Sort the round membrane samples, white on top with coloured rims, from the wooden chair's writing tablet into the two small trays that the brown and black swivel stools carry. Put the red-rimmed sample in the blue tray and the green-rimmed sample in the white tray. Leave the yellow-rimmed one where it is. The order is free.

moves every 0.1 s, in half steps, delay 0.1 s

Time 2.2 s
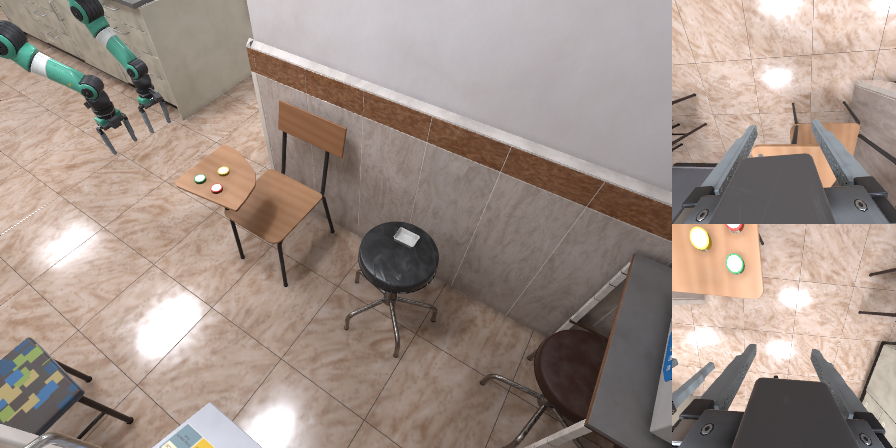C552 R291746536500600500443500418080e248641536 L302766591503599489554508584080e272653613

hold
R499502503502498499500 L499500498500508500500
R494506507505492498500 L495498493501520497500
R488514512512484493500 L492496486501542493500
R479520518519474487500 L486494478501566488500
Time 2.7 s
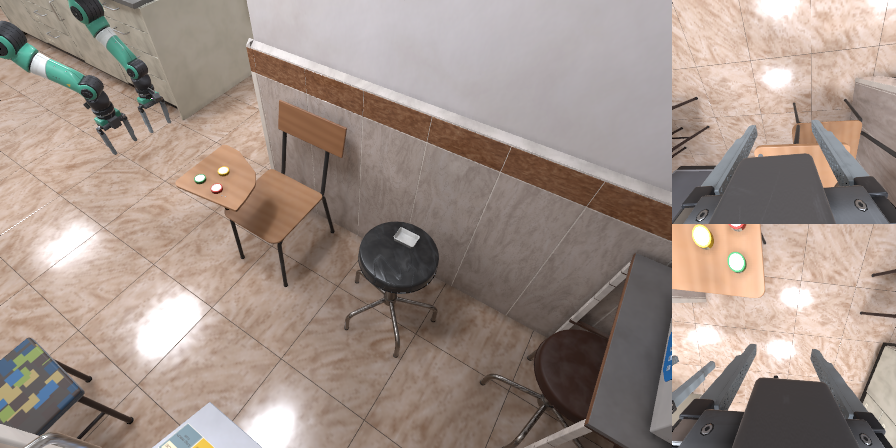C552 R291746537501600502445502417080e247642535 L302765590503599489560508580080e272653613

R475524522523466483500 L482492473503584486500
R474524526523462479500 L477490468504596483500
R476520526521460473500 L477488467503602481500
R476516524519460468500 L475488467503604481500
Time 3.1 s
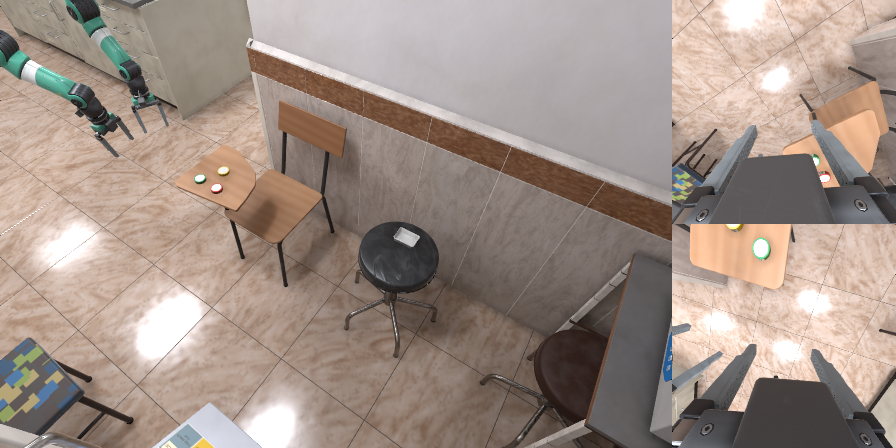C552 R286750540509598516463518409080e239646533 L299764585506599489591500542080e268653614

R478510520515462465500 L473486468503604481500
R481506517512464462500 L473486468505604481500
R481500513506466460500 L471484469505604481500
R482496508501468458500 L470484472505602481500
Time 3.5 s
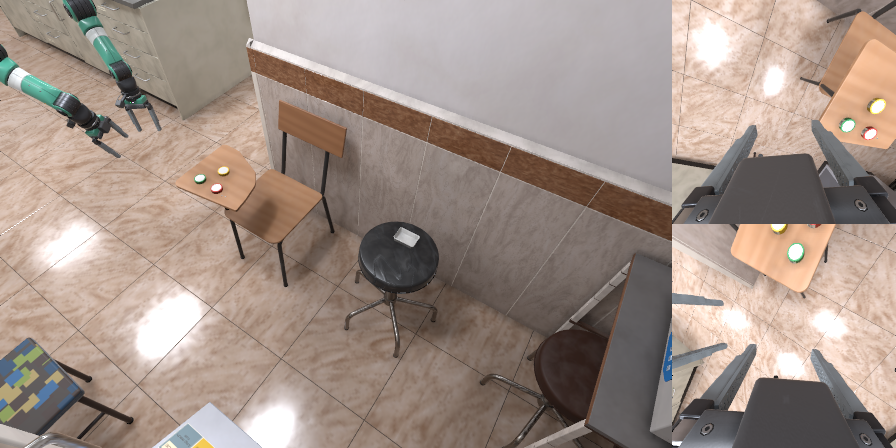C552 R283752544524593528489531406080e228650532 L294762580509599486598488481080e264653617

R481490502496470456500 L468482472504602479500
R481486497491472454500 L466482473504602479500
R479482492486474454500 L466480473504604479500
R477478488481476456500 L465480474504602479500
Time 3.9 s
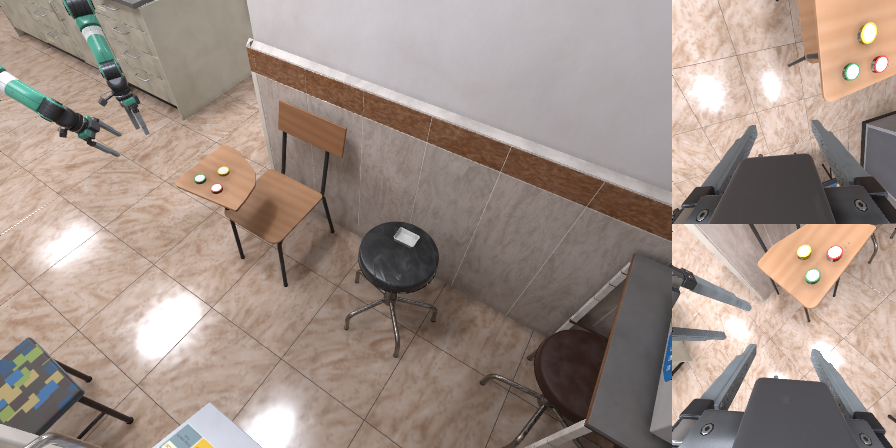C552 R280750544542585532514529405080e215653533 L289759575512598483567479429080e261653621

R478474484477480458500 L465478476503602477500
R476472480473484459500 L464476477502602475500
R478476479474488466500 L462476477502602475500
R481482482478492475500 L461474480503602472500
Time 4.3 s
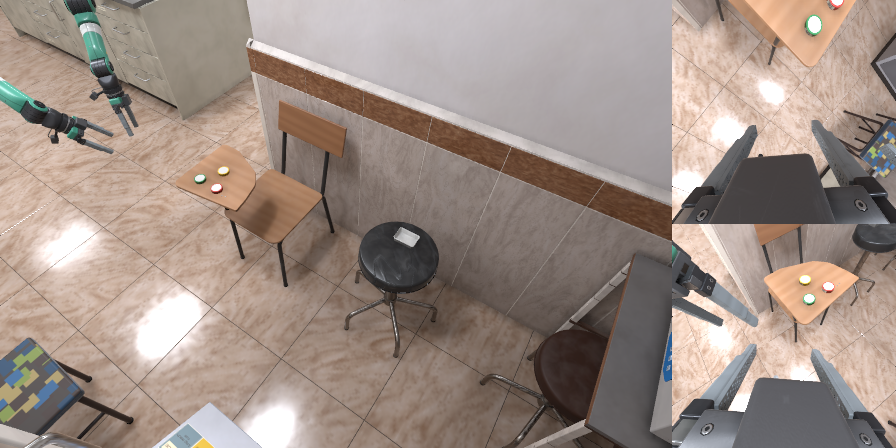C552 R276746541559577527530511405080e202653537 L283755571514596477511475404080e261653626

R489488490485494487500 L459474481503602472500
L459472481501602471500
R499496498 L458472484501602471500
R500500500499500498500 L456470484501600471500
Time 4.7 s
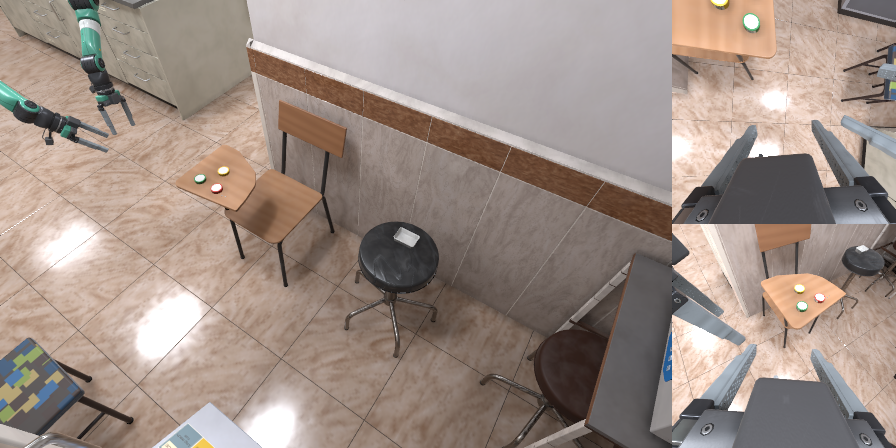C552 R274744539564574523533500406080e196652539 L276750568513594470450480416080e262652631

L455470487500598470500
L458470488498594470500
L464474492498580475500
L472480495498562481500
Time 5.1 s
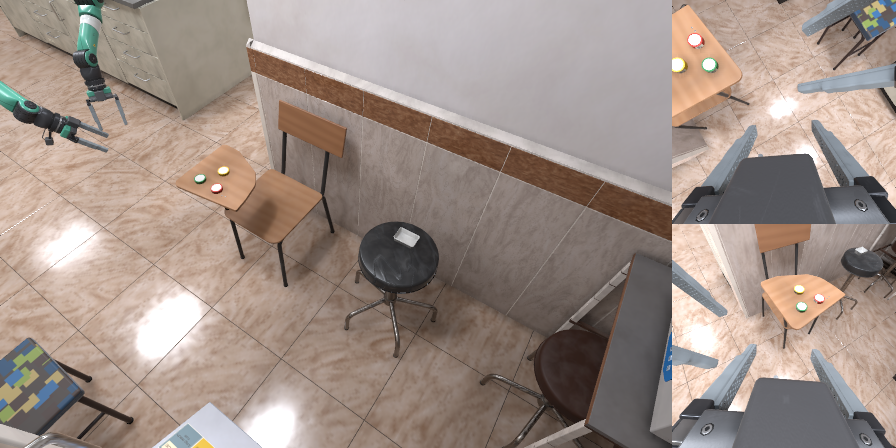C552 R274744539565573522533500406080e196652539 L269745565511592463410493457080e265651636

L481488497499538487500
L490494498
L497498499499506498500
hold
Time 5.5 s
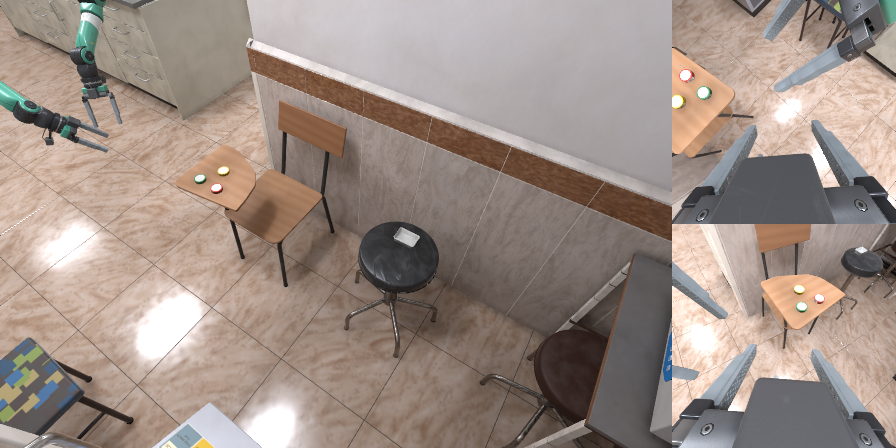C552 R274744539565573522533500406080e196652539 L266743565509591460402500479080e267650638

L500500500
hold
B503500503
B511500509
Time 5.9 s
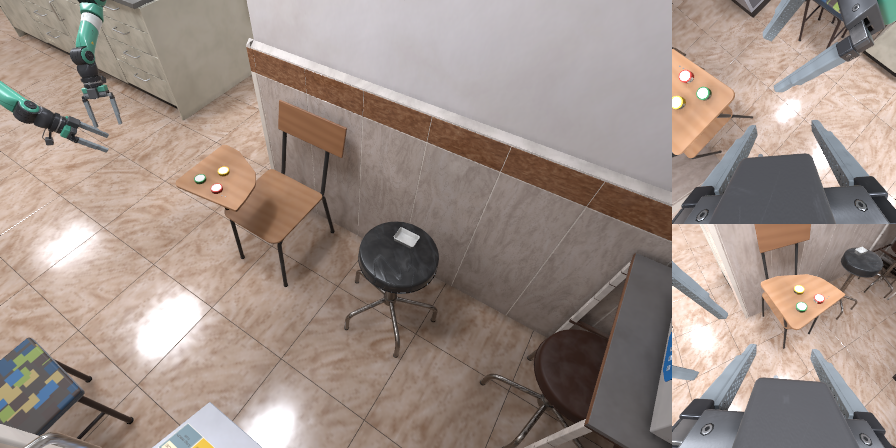C552 R274744539564573522533500406080e196652539 L266743565509591460402500479080e266650638

B523499519
B536499529
B547499539
B555500546
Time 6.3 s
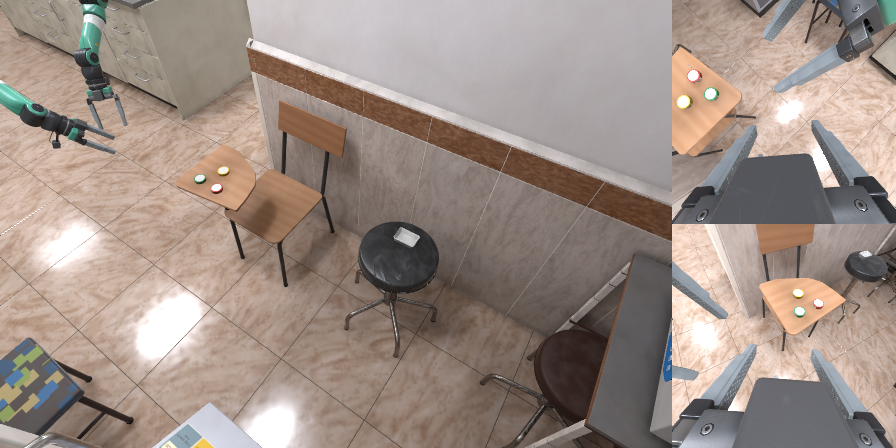C552 R284744536563573526538500408080e204652533 L274743561511591460404500473080e270650635

B562500552
B568500557
B572500560
B573500561
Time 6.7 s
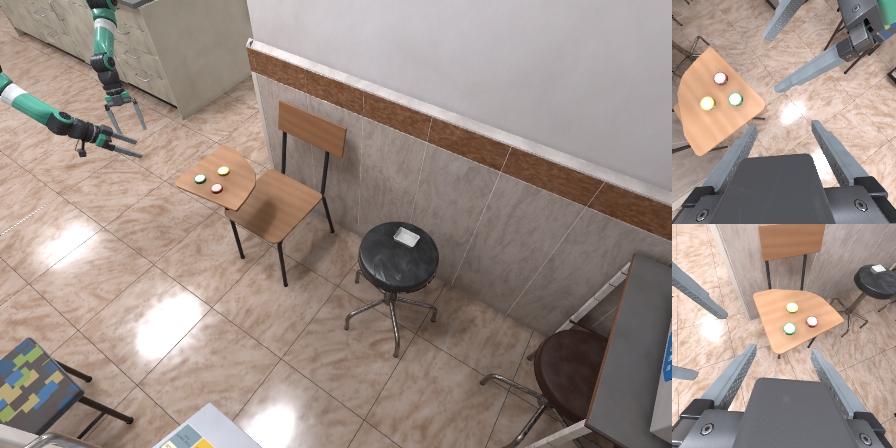C552 R310744529559573535552500414080e231652516 L297743553517591462409500459080e281650626

B571500559
B568500557
B562500552
B555500547
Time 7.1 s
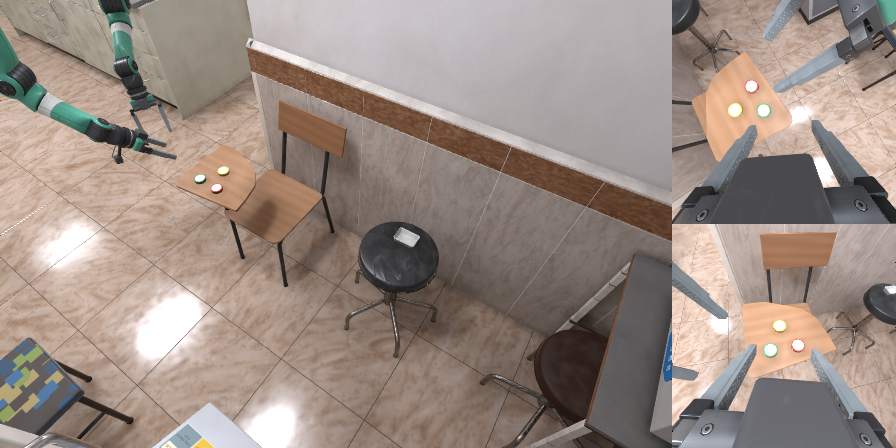C552 R341744527552573544565500424080e265652500 L324743548523591466417500445080e296650617

B546500539
B536500531
B525500521
B513500510
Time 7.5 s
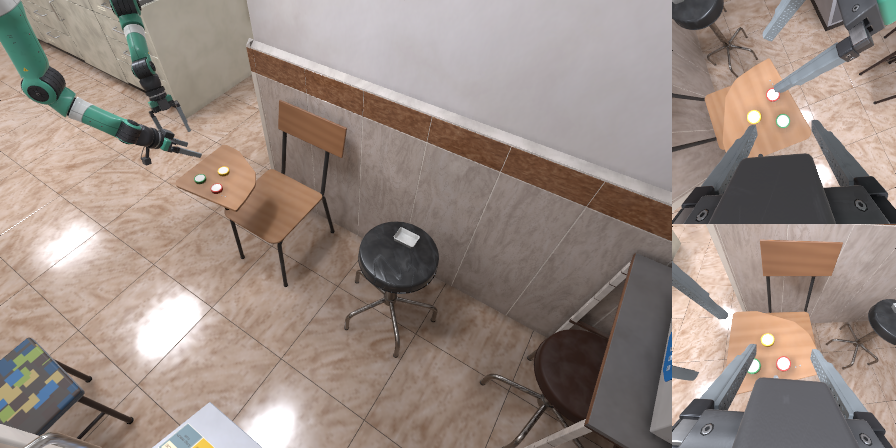C552 R360744528547573549573500431080e289652493 L341743547526591468423500437080e307650613

hold
hold
hold
hold
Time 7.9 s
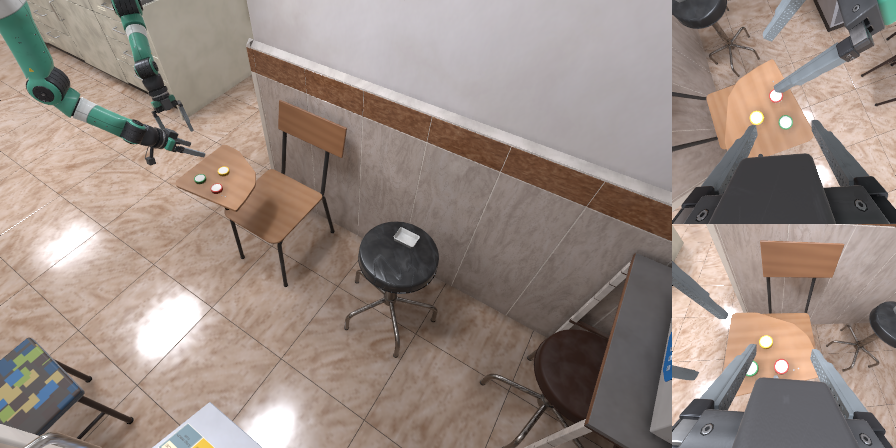C552 R362744529547573550573500432080e293652492 L343743547526591468423500436080e309650613

hold
R500502500 L500502500
R500508500e500508500 L500508500e500508500
R500518500e500518500 L500518500e500518500
R500532500e498534501 L500532500e500534500
R500546500e500544500 L500546500e500544500
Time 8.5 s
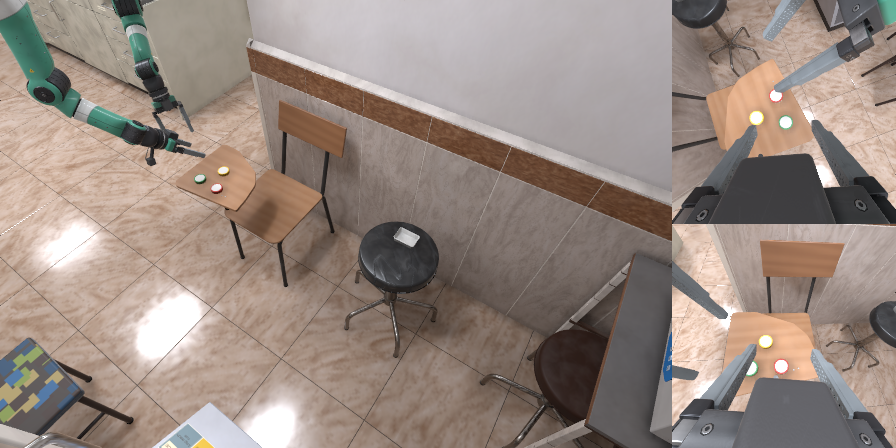C552 R362745528547573550573500432080e294653492 L343744547526591468423500436080e309651612

R500558500e507552501 L500558500e501552497
R500562500e512554501 L500562500e502554495
R500560500e507552501 L500558500e502552495
R500554500e504552500 L500554500e501552497
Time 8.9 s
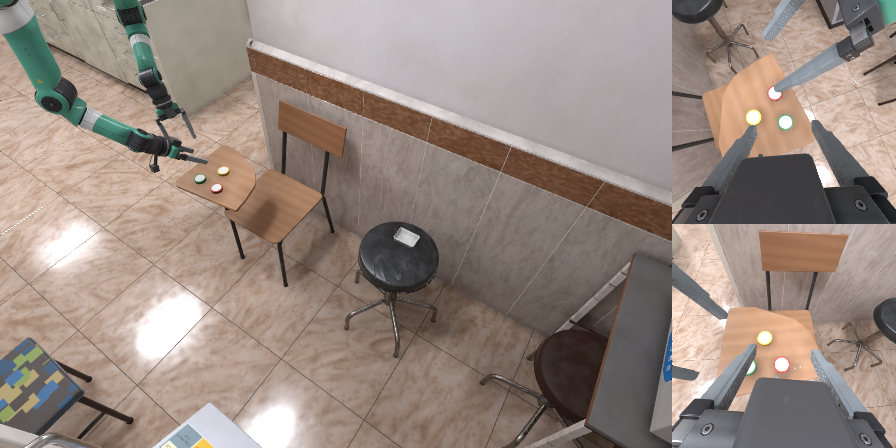C552 R362754528547573550573500432080e295662492 L343753547526591468423500436080e310659612

R500552500e502552499 L500552500e500552500
R500552500e502552499 L500554500e500552500
R500552500e500552500 L500550500e500552500
R500552500e500552500 L500552500e500552500
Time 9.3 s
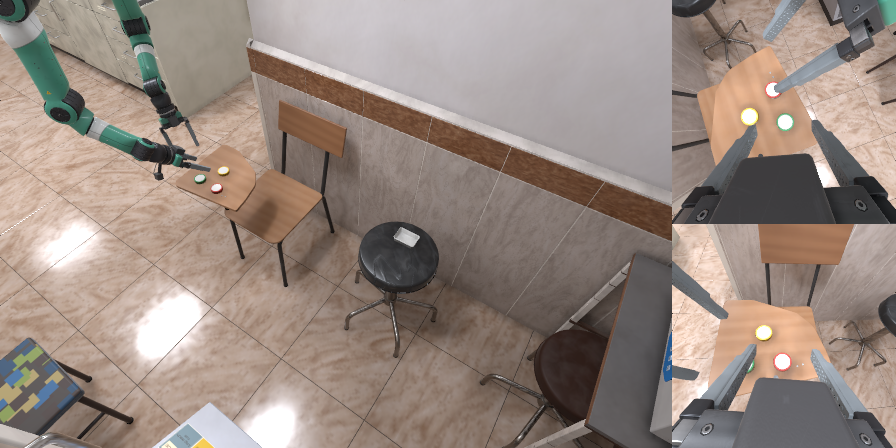C552 R362763528547573550573500432080e295670493 L343762547526591468423500436080e310668611

R500552500e500552500 L500552500e500552500
R500550500e498552501 L498552501e501552502
R500550500e498552501 L500550500e499552503
R500550500e497552499 L500550500e499552503
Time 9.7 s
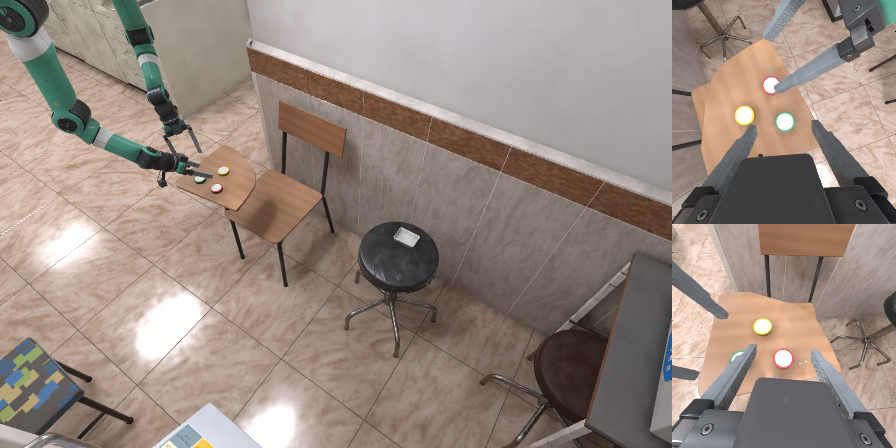C552 R362772528547573550573500432080e295679493 L343771547526591468423500436080e310677611

R500554500e500552500 L501552502e500552500
R500554500e502552499 L500552500e500552500
R500552500e500552500 L500550500e500552500
R500550500e498552501 L500550500e500552500
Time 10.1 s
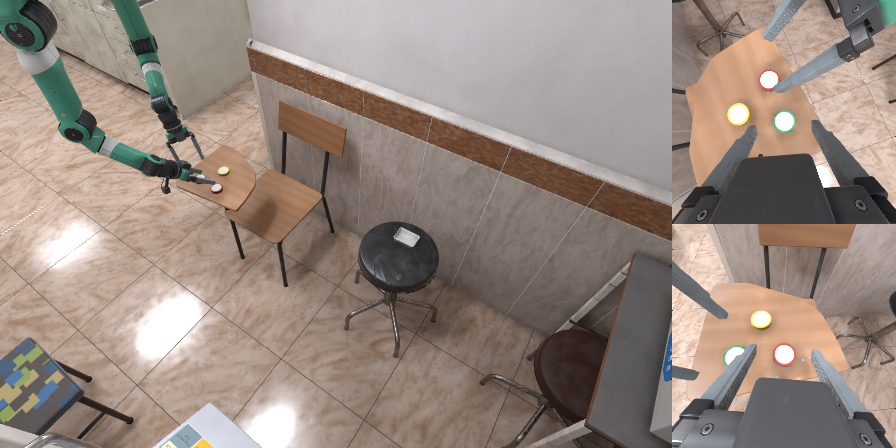C552 R362781528547573550573500432080e295688493 L343780547526591468423500436080e310686612

R500548500e496552500 L500550500e499552503
R500544500e491552500 L500544500e498552505
R500532500e488544499 L500532500e497542508
R500518500e491526500 L500518500e498526505
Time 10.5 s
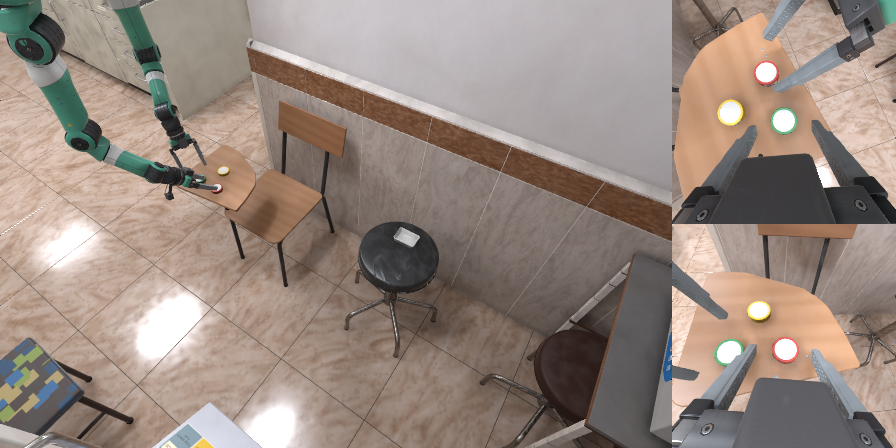C552 R362790529547573550573500432080e295697492 L343789547526591468423500436080e310695612

hold
hold
hold
hold
